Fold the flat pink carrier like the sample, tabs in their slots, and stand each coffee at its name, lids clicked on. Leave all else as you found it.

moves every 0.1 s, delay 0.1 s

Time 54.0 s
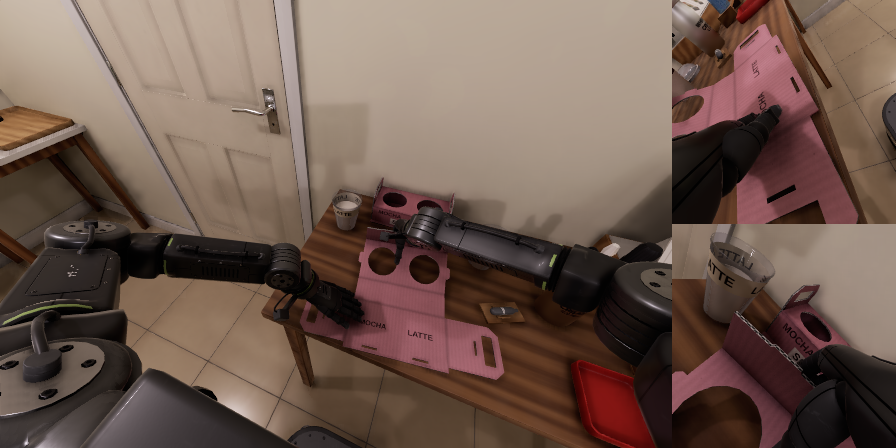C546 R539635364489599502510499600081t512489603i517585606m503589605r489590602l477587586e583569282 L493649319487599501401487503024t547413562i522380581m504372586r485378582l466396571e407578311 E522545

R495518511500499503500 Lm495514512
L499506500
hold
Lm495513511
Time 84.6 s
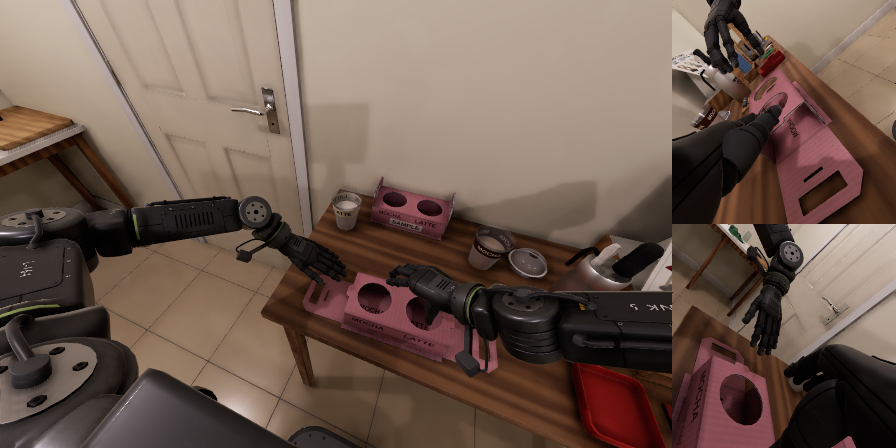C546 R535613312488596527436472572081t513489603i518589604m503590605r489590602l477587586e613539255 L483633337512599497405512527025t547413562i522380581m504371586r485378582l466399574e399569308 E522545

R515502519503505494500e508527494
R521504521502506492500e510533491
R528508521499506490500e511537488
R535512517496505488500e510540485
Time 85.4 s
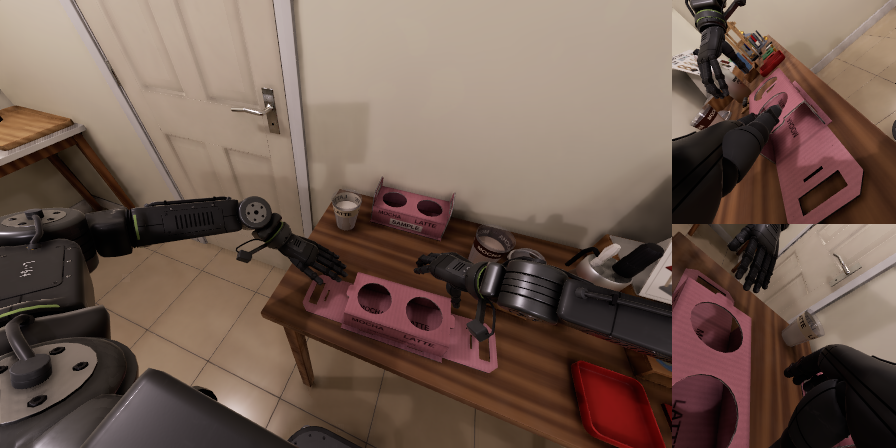C546 R556621321511598517437494578081t513489603i518589604m503590605r489590602l477587586e619563245 L483633337512599497405512527025t547413562i522380581m504371586r485378582l466399574e399569307 E522545

R548520477484486499500e506535465
R544516472486482503500e505531464
R540512470489480507500e504526464
R535507469494479510500e502522466
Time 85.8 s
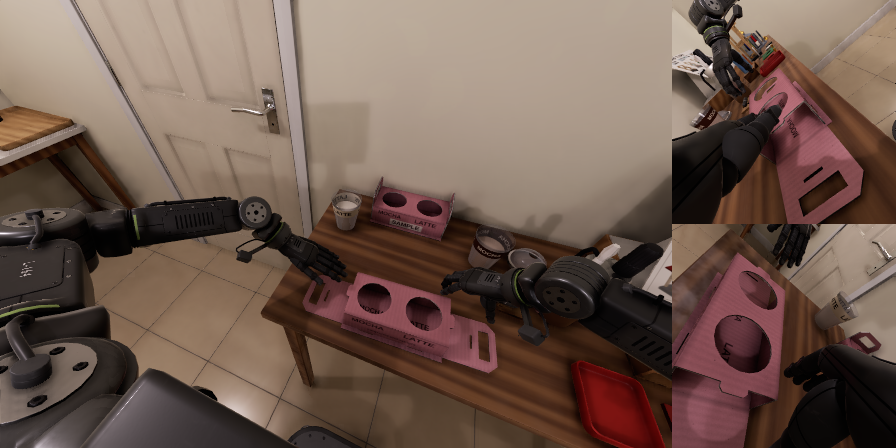C546 R571627312508600502424505565081t513489603i518589604m503590605r489590602l477587586e621574232 L483632337512599497405512527025t547413562i522380581m504371586r485378582l466399574e399569308 E522545

R531501471498480512500e502515468
R527497474502482513500e501511471
R523494479504485512500e501507476
R518494484505488510500e500506481
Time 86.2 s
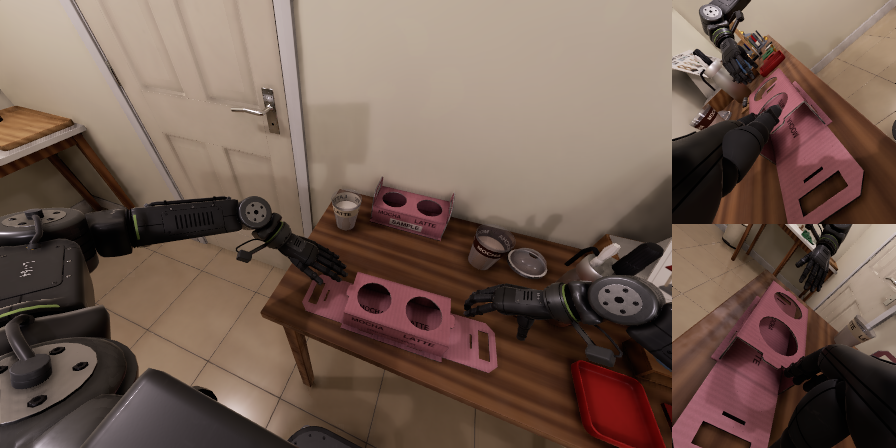C546 R581627303493600502412493547081t513489603i518589604m503590605r489590602l477587586e622578222 L483633337512599497405512527025t547413562i522380581m504371586r485378582l466399574e399569308 E522545

R513495488505492508500e500504487
R508496493504495505500
hold
hold
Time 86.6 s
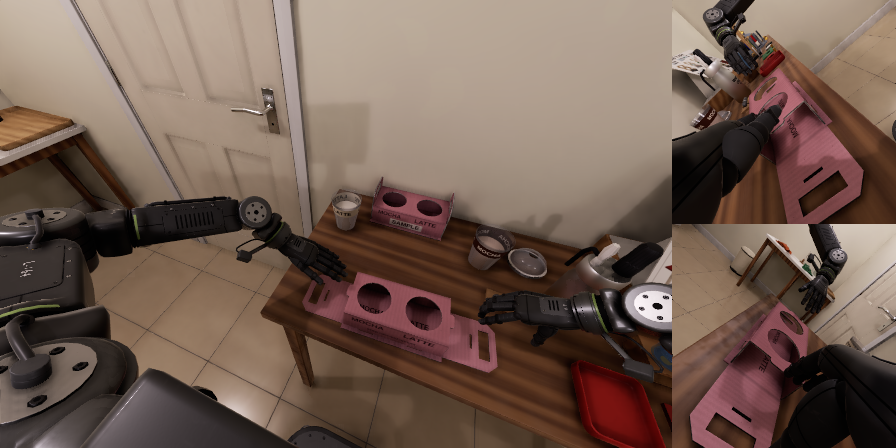C546 R584625301486599507410484540081t513489603i518589604m503590605r489590602l477587586e622579218 L483632337512599497405512527025t547413562i522380581m504371586r485378582l466399574e399569308 E522545

hold
Lr500498498
Lt503502501i499501502m500502502
Lt516518511i496509509m499518513r500508508l500501500
Lt517543527i493518516m499563517r502544521l503519512
Lt498566538i492525518m501586488r505579503l510553508
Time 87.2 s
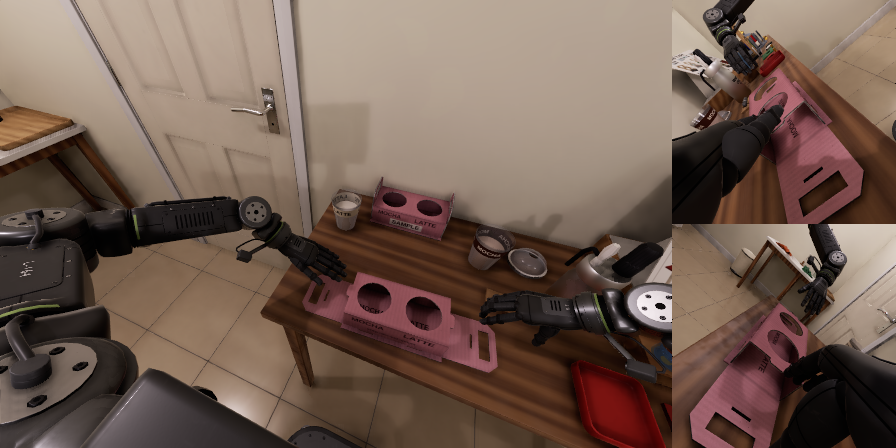C546 R584625301486599506410484540081t513489603i518589604m503590605r489590602l477587586e622579218 L483632337512599497405512527025t556421568i520384587m503381594r485382587l467400575e399569308 E522545

Lt461578533i494520513m502570464r506577469l514565483
Lt454558519i497516508m503533462r505546453l511547465
Lt462533505l508518469
Lt482517497m500502494
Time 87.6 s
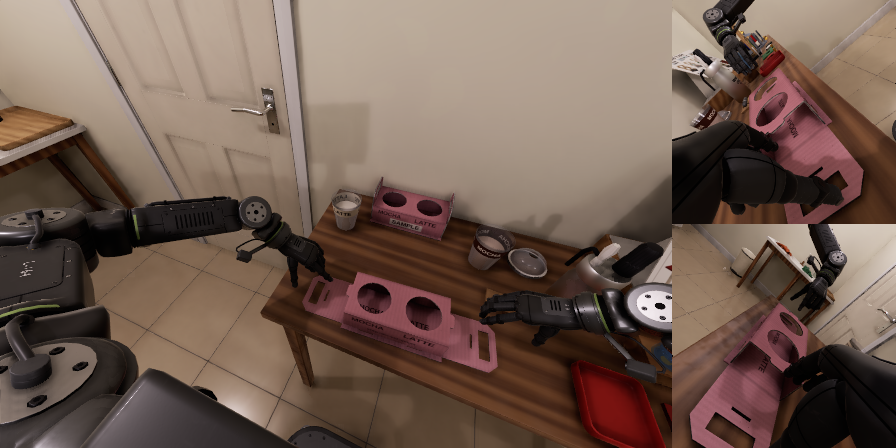C546 R584625301486599506410484540081t513489603i518589604m503590605r489590602l477587586e622579218 L483632337512599497405512527050t526499606i513409603m505463567r492466562l480467559e399569308 E522545

Lt491509497m500500496r500500497l502500495
Rm500498500 Lt496505498l501500497
Ri499501500m500483499r500491501l500499501
Ri497500500m500458486r500469496l502481506
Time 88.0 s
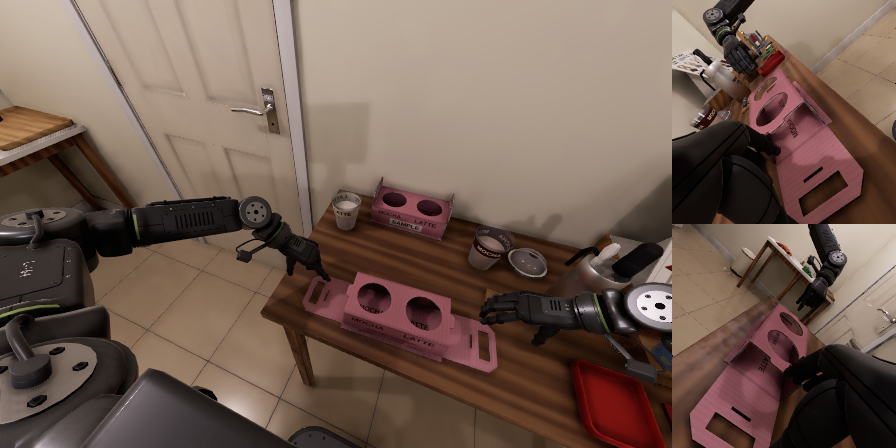C546 R584625301486599506410484540081t513489603i518589604m503589605r489590602l477587586e622579218 L483632337512599497405512527060t513510603i513411604m505463562r492466556l482467551e399569308 E522545

Ri496500499m501451466r501449476l505455497
Ri496501499m502466461r502454455l506448473
Rm502486471r501475458l503465460
Rr501495476l501489469
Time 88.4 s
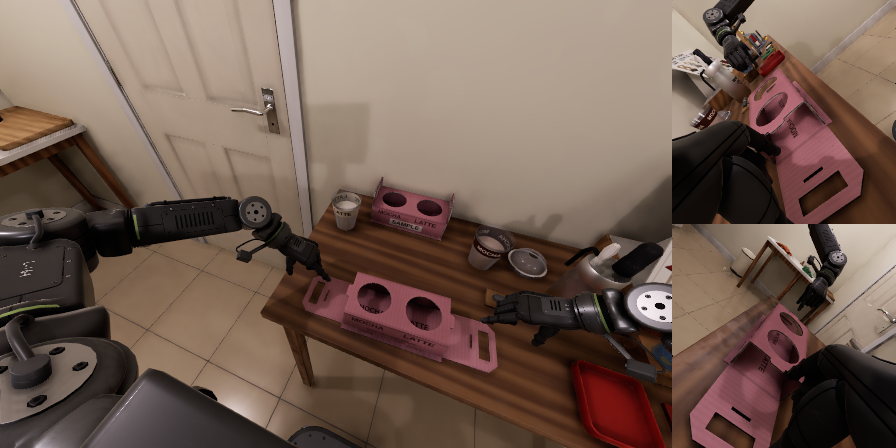C546 R584625301486599506410484540061t513489603i513586605m505538570r490535571l482536575e622579218 L483632337512599497405512527061t513510603i513411604m505463562r492466556l482467550e399569308 E522545

Ri500503499m500499496r501500495l500500487
Rm500500498r500500498
R500501499t500503501i500496501r500500498l501500497 L500500499t500493501i500503501
R499508499t500508501i500490496 L500506498t500489498i500508501
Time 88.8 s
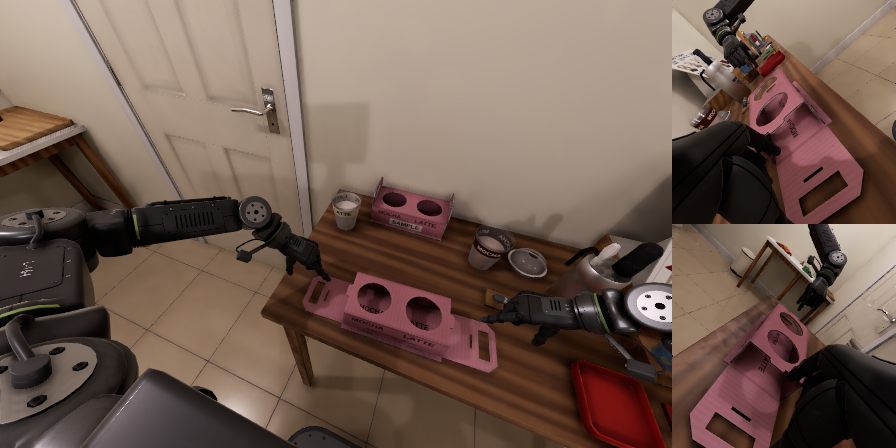C546 R584625301486599506410484540061t513489603i513588604m505537563r491534557l482532553e622579218 L483632337512599497405512527061t513510603i513411604m505463562r492466556l482467550e399569308 E522545

R499517499t500511498i500488493 L501513498499500499500t500486493i500511496
R499523499t500511494i500490489 L501519497t500486487i500512491
R499526499t500512488i500491489 L501521498499500498500t500489489i500512487
R499526499t500511488i500492493 L501521497t499495493i500510490
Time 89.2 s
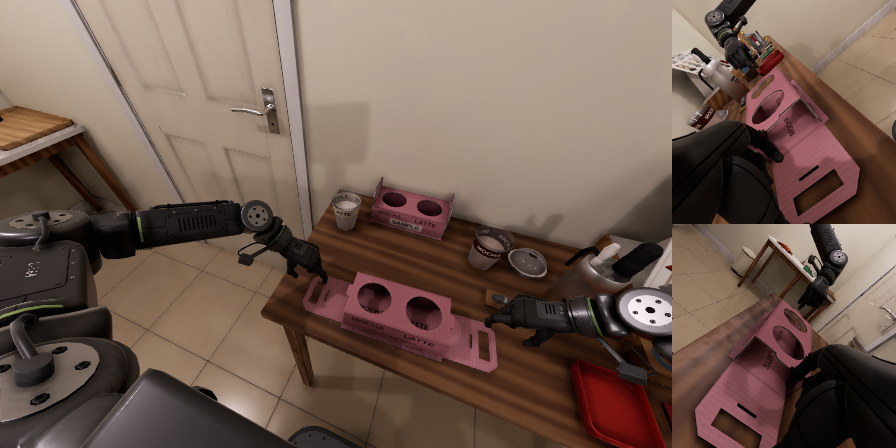C546 R584630301486599506410484540042t513500602i513574599m505537562r492534555l482532551e621581219 L484636337512599496405513527039t513495598i513424601m505463562r492466556l482467550e400571308 E522545

R499526499t500508492i500497496 L502521497500500498500t500497497i500503494
R499526499i500498498 L502519497t500497499i500503498
R499526499t500502499 L502518498t501495499i500501499r500500499
R498524499i500499500 L501515498t500493499i500504499m500500498r500500498l500500498
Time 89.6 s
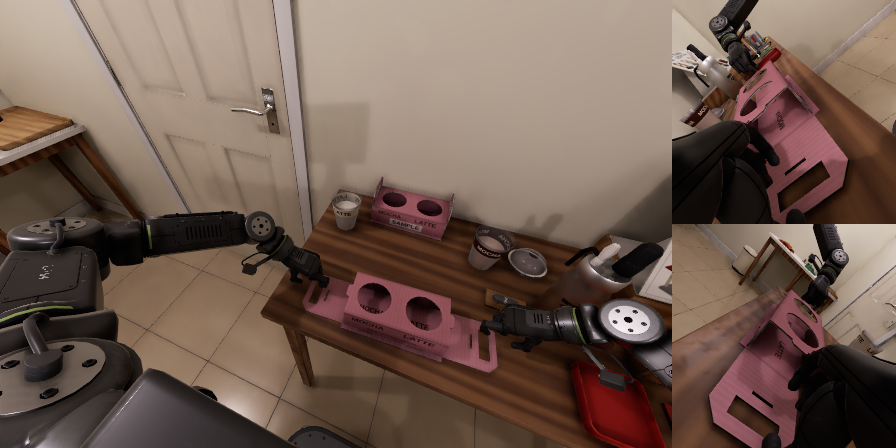C546 R584640301485599506410484540028t513512591i513567591m505537562r492534555l482532551e619586219 L484644336515599495405515527027t513488590i513433591m505463562r492466556l482467550e402575308 E522545

R498522499t500501500 L501512498t500499500i500501500m500501500r500500499l500500499
R498518499 L501509499t500498500i500504500m500500499
R498514500 L502507499t500503501i500499501m500500501r500500501l500500501
R496509500 L504505498m500500501
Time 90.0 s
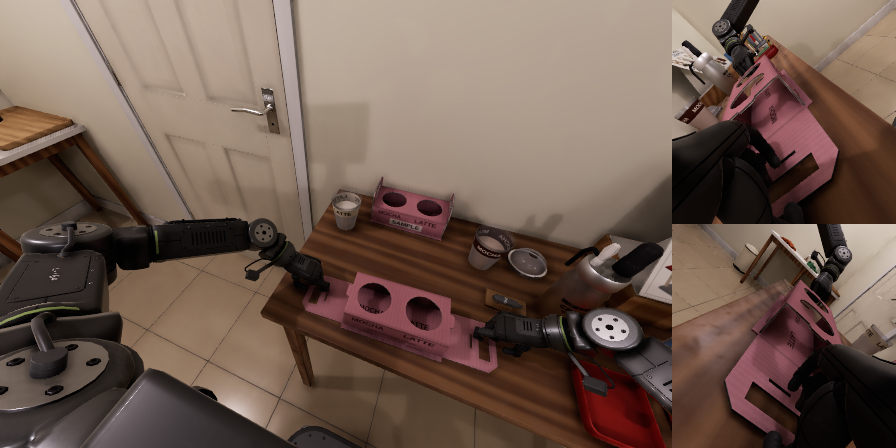C546 R583647301486599506410484540027t513512591i513566591m505537562r492534555l482532551e617589220 L485648336515599495405515527022t513484590i513436591m505463561r492467555l482467549e403577308 E522545

R495505501 L505503497
R494502502 L506501497
R493500502 L505499497
R494499501t500501500 L504498497500500499500
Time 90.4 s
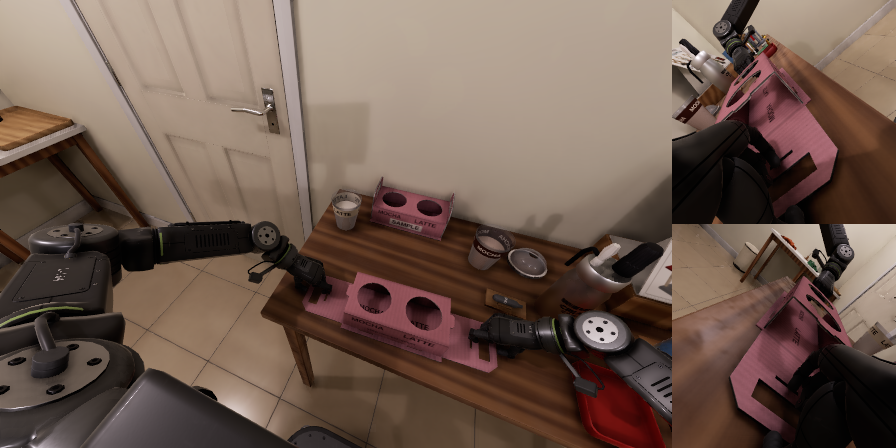C546 R582649301486599506410484540027t513512591i513566591m505537562r492534555l482532551e617590221 L486649336515599495405515527025t513487591i513434591m505464562r492467555l482467550e404578309 E522545

R495497501500499501500 L503496498500500498500
R496494500501499502500 L503493498499500497500e500495502
R497490500502500504500 L502490498499500497500t500499499e499496501
R497486500502500505500t500504498 L502485498499500495500t500498498e497495499
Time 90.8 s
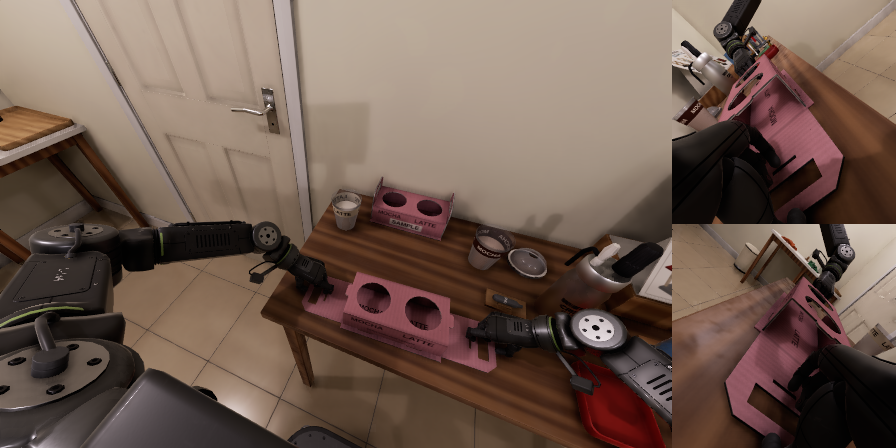C546 R581648302485599507410483539029t513510592i513566591m505537562r492534555l482532551e617590221 L487648335516599495405517527028t513489592i513434591m505464562r492467555l482467550e403577309 E522545

R497481500503500506500 L503481498498500494500t500497498
R495476500503500508500t500505498 L504476498498500491500
R493471501504500510500t501505498 L506472497497500490500t500496498
R490469502505500512500 L509469496497500488500
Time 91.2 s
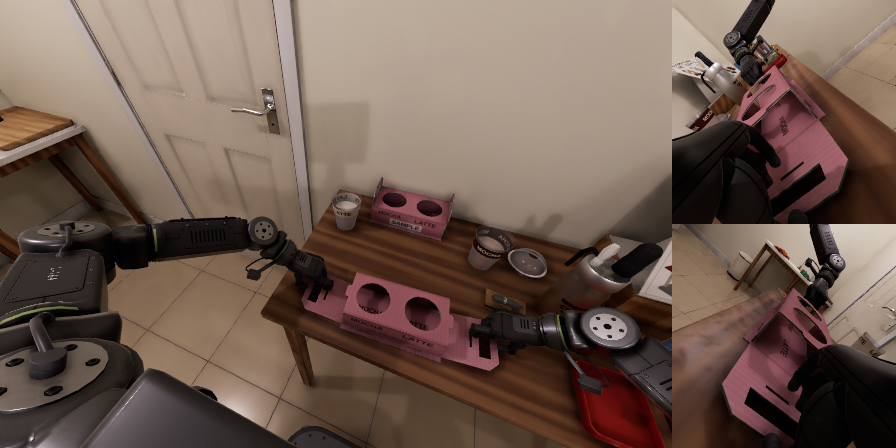C546 R580642302478597510411476539028t513511591i513566591m505537562r492534555l482532551e618588219 L488642335523597493407524527028t514490591i513434591m505464562r492467555l482467550e401576308 E522545

R487468504505500512500t501505497 L513468494496500487500t500495497
R484471504505500512500 L515470493496500487500t500495498
R482475505505500511500e500501501 L517474493497500488500
R483480505504500510500 L517480493497500490500
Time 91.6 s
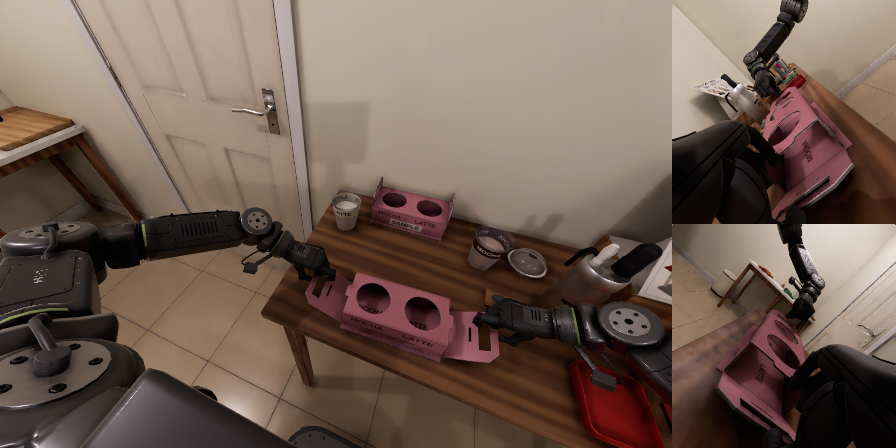C546 R576631304466593515415463538024t514515589i513566591m505537562r492534555l482532551e618588218 L492631334536593490411537525024t513486589i513434591m505464562r492467555l482467550e400575307 E522545

R485485504503499509500t501501500 L515486494498500492500
R489491503502500506500t501500500 L510491496498501494500t501500500
R495498500501500503500t500499501 L505498498499501497500
R503507497499500498500t500498501 L496507501500500502500t501501500
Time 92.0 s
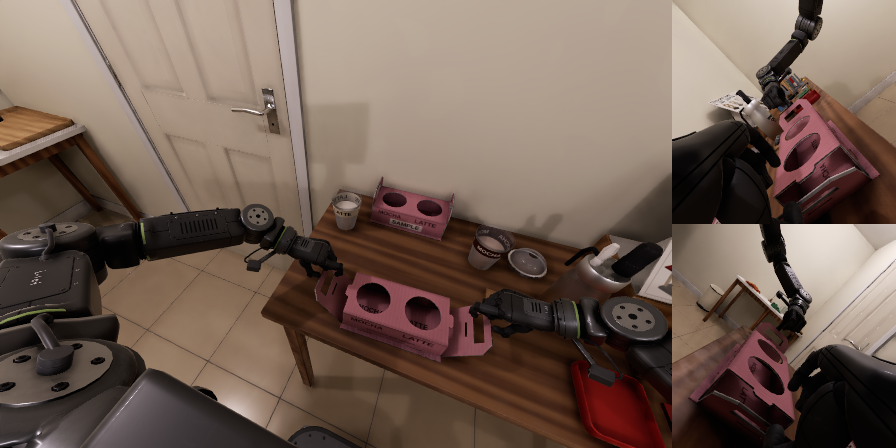C546 R572626305459589518418455536023t515516589i513566591m505537562r492534555l482532551e618588219 L496626332543589487414545525023t514484589i513434591m505464562r492467555l482467550e400575307 E522545

R511516495497500494500t500497501 L489515503502500507500t501502501
R516524494496500490500t500497501 L484524505503500510500
R518530493495500489500 L482529505503500512500t501503501e502498503
R517531493495500489500t501499501 L483531505503500512500
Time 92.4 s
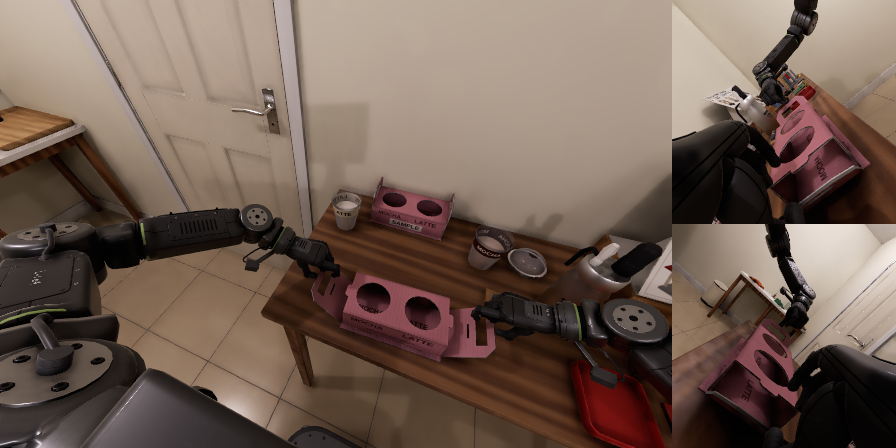C546 R575630304464592516416460537025t514514590i513566591m505537562r492534555l482532551e618587219 L493630334538592489412540525024t514486590i513434591m505464562r492467555l482467550e400575307 E522545

R516528493495500490500t501499500 L484529505503500511500t502501500
R514521494496500492500 L486521504503500509500
R511513494498500494500t499500500 L487513503502500506500t500500501
R507507496 L492506501t499500500
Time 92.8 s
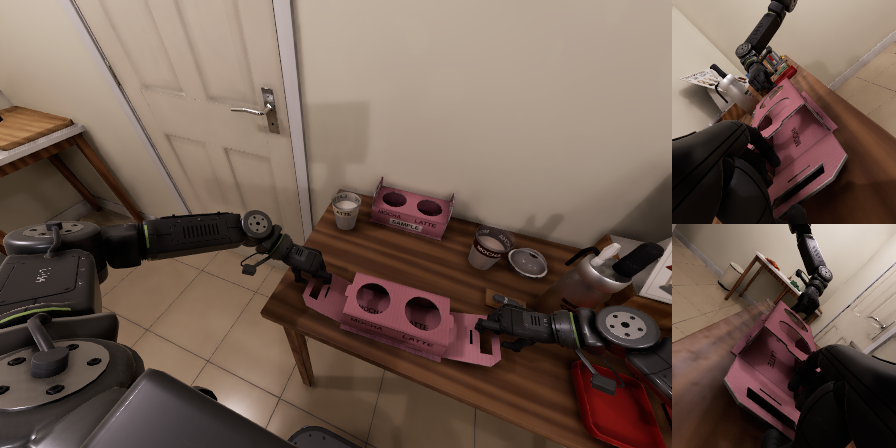C546 R582640301475596510412473539027t515512590i513566591m505537562r492534555l482532551e618588218 L486640336525596492407526526026t516487590i513434591m505464562r492467555l482467550e400575307 E522545

Lt498500500
hold
hold
hold
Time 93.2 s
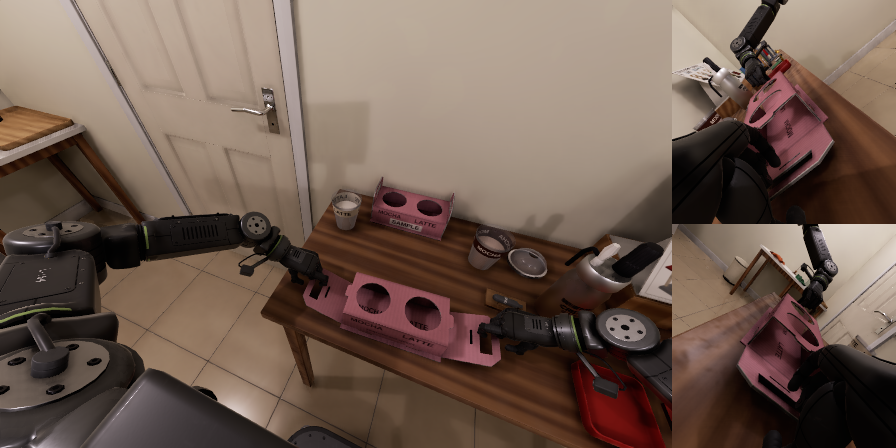C546 R583641301477597510411475539026t514513590i513566591m505537562r492534555l482532551e618588218 L485641336523597493407525527026t514487590i513434591m505464562r492467555l482467550e400575307 E522545

R498497500500500501500t499495502i499506503 L500497499500500499500t499505502i499494503
R497494500501500502500t499490508i499511509 L501494498500500498500t499510508i499488509
R495492501501499503500t499487512i500511512 L502492498499500497500t499513512i499486512
R494492501502499503500t501490510 L504491498499500496500t501510510i500491509
R494492502502500504500t500495505i501503504 L504490497499500496500t500505506
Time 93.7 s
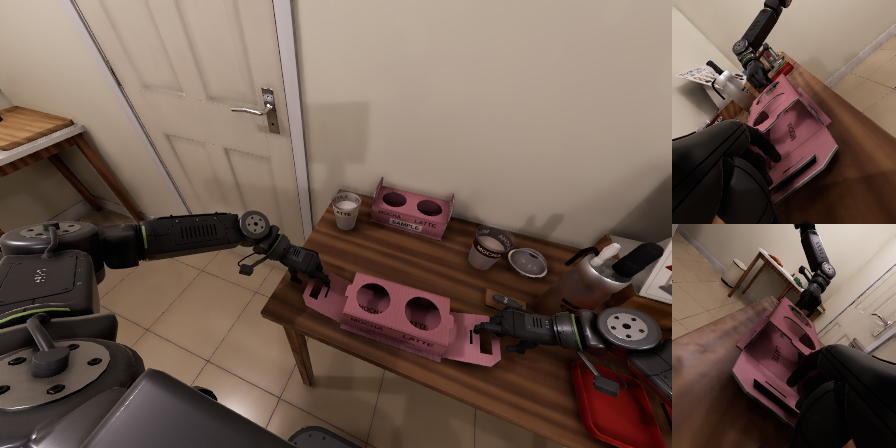C546 R582639301475596511412473538045t513500602i512579603m505537562r492534555l482532551e618588218 L486639336526596492407527526046t513500601i512419603m505464562r492467555l482467550e400575306 E522545

R494491502502500504500t500498502i500502501 L504490497499500495500
R493490502502500505500 L504489497499500495500t499501501
R493491501502500505500 L505490497499500495500
R493497501 L505496497
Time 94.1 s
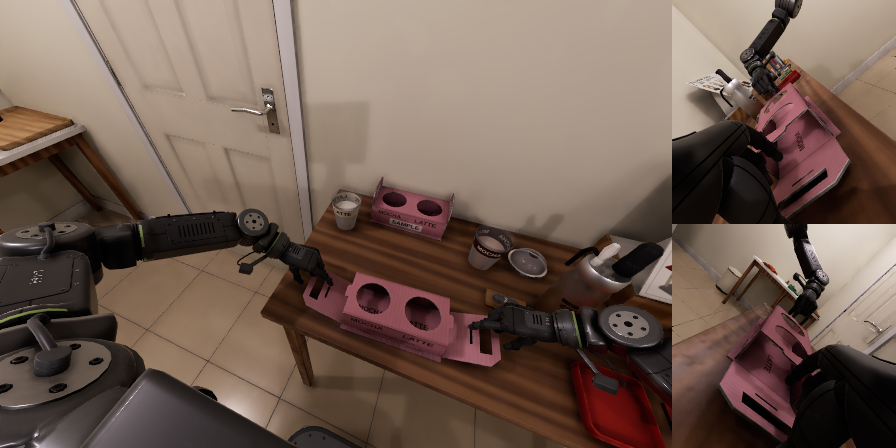C546 R580637302471595513413468538048t513498604i513581604m505537562r492534555l482532551e618588218 L487636335531595491409532526047t513501604i512419604m505464562r492467555l482467550e399574306 E522545

R493503502 L506502497
R492505502 L507505497
R491503502 L508503497
R492496502e501497504 L507498497
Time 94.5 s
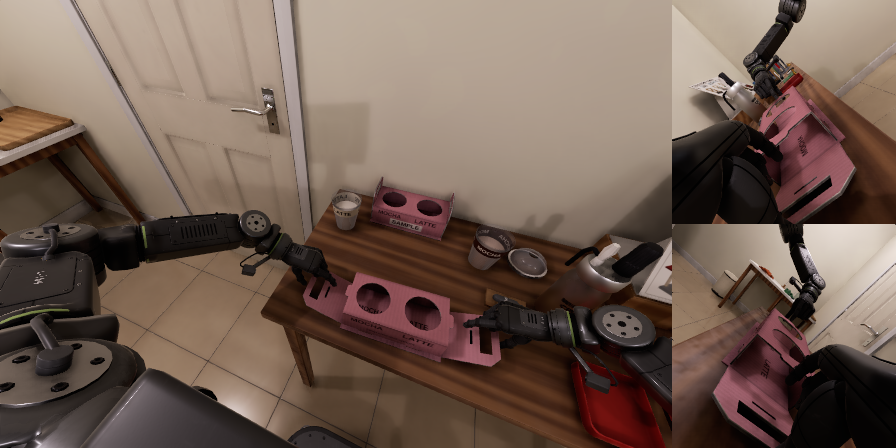C546 R577637303468594514414466538048t513498604i513581604m505537562r492534555l482532551e617589219 L490636334533594491410534526048t512502604i512419604m505464562r492467555l482467550e400576306 E522545

R492489502 L507492496
R491483502 L508486496
R488480502 L510481495
R483476505500500499500 L516476494500500501500
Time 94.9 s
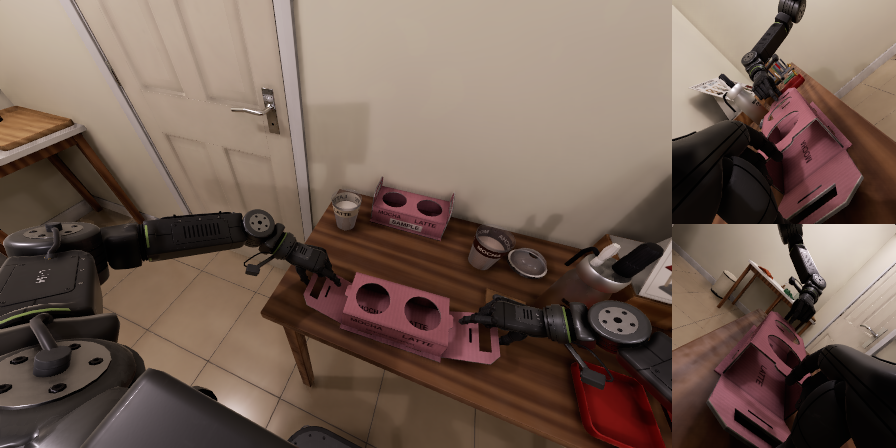C546 R574633304469594514414466538049t513497604i513581604m505537562r492534555l482532551e618588220 L492633333532594491410534526049t512503604i512419604m505464562r492467555l482467550e400575307 E522545

R478473507499500497500 L521473492501500503500t500499500
R473474509497500493500 L527474490502500507500e513488516
R469477510495500489500 L530478488503500511500
R468483510495500487500 L532483488503499513500
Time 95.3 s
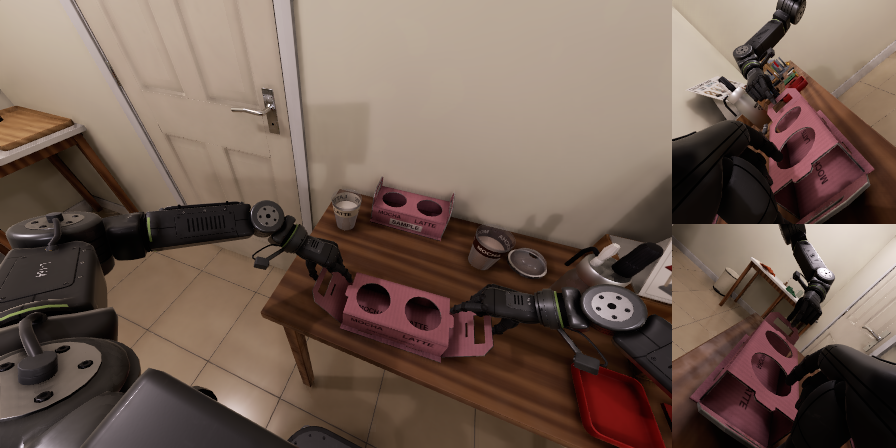C546 R566625307475596511412473539049t513497603i513581604m505537562r492534555l482532551e619585225 L500625330526596492407527527048t512503604i512419604m505464562r492467555l482467550e404571311 E522545

R469487510495500488500t500502500 L531487489504499513500
R472491509496500489500 L528491490503499511500
R475494508496500491500 L525494490503500510500t500499500
R480497506497500492500 L519497492502500508500
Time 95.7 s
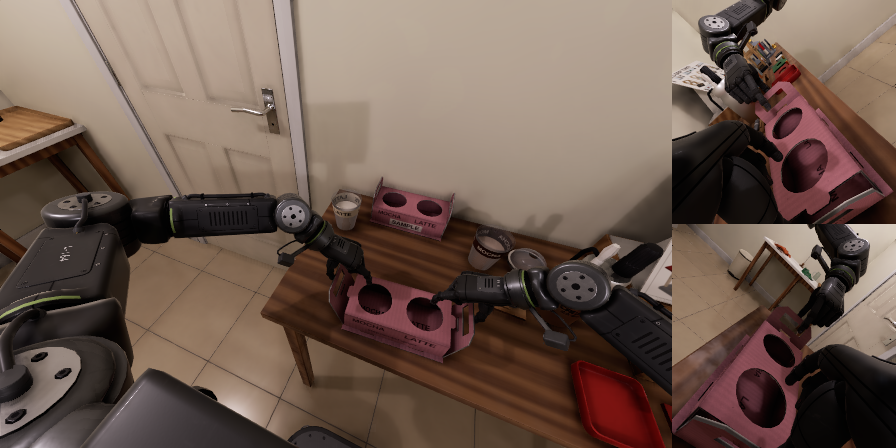C546 R557622310488599505409487540048t513498603i513581604m505537562r492534555l482532551e617584235 L509622327512599496404513527048t512502604i512419604m505464562r492467555l482467550e412569318 E522545

R484498504498500494500 L515498493502500506500
R488499503 L511499495t500499500
R490499502 L509499495
R492499501 L507499496
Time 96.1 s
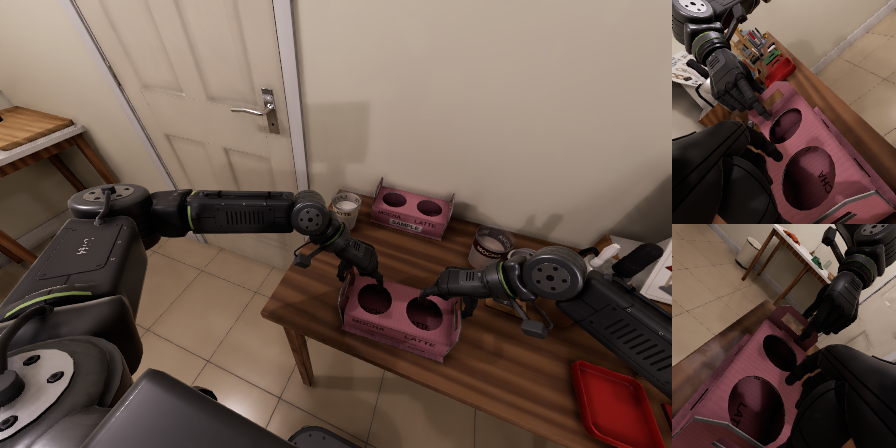C546 R553622312494600503409493540048t513498603i513581604m505537562r492534555l482532551e615584239 L513622326507600498404507527048t512502604i512419604m505464562r492467555l482467550e416569321 E522545

R494499501 L506499497
Lt501499499
Rt501501500
L500500499500500500500
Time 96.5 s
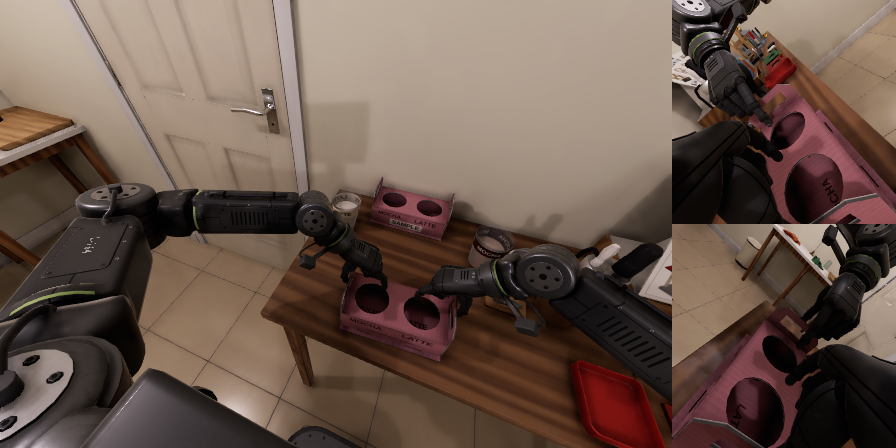C546 R551622312494600503409493540048t513498603i513581604m505537562r492534555l482532551e614584241 L515621325507600498404507527048t513502603i512419604m505464562r492467555l482467550e418569322 E522545

hold
Lt500498501
hold
hold
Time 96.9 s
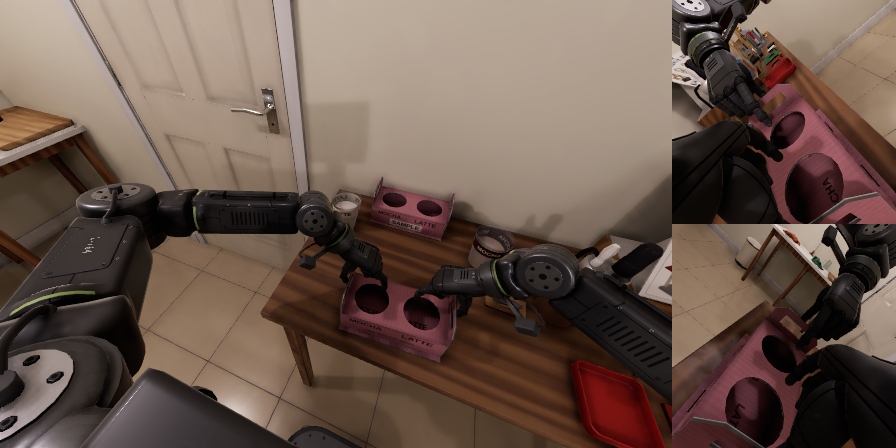C546 R551622312494600503409493540048t513498603i513581604m505537562r492534555l482532551e614585241 L515622325507600498404507527049t513503603i512419604m505464562r492467555l482467550e418569322 E522545

R501501498500499500500 L499500498
R502502497t500502500 L497501498500499500500t499498500
R504502497 L495503498t498498500
R505502497t499501500 L494503500t498499500
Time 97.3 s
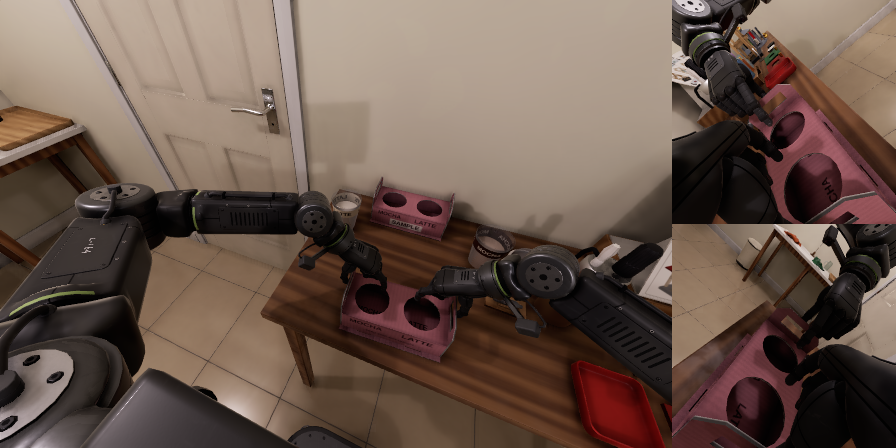C546 R552622312494600503408493539047t513499603i513581604m505537562r492534555l482532551e614585240 L514622325507600498404507526047t512501603i512419604m505464562r492467555l482467550e418569321 E522545

R507500496500500501500 L492501501500500499500t499501500
R510498495501500503500t499499500 L490498503499500497500t501502500
R513494494502500504500t500499500 L486494503499500495500
R514491494502500505500 L485491504499500495500
